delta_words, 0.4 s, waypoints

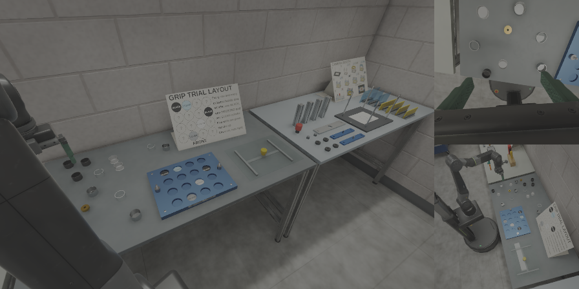R -479 398 404, 0 100 0, 74 0 67, 110. Base. Head -42 38. Camera 686, 0 61 79, 100 0 0

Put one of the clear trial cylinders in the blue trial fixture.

R right 1 tipaway 0 B566475393
